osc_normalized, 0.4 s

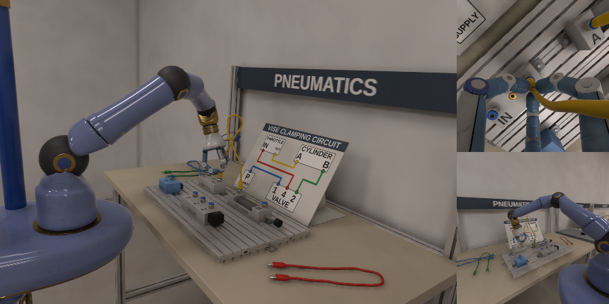R 589 157 97, 13 -29 -95, -92 -40 0, 8, tips 0 -13 134, 12 6 132, -9 5 132. Base. Camera 5 -887 461, 49 84 -23, 87 -50 6

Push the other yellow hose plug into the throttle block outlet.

[0.000, 0.000, 0.017, 0.000, 0.000, 0.000, 1.00, 0.000, -0.074, 0.055, 0.078, 0.045, 0.077, -0.083, 0.046, 0.068, 0.000, 0.000, 0.000]
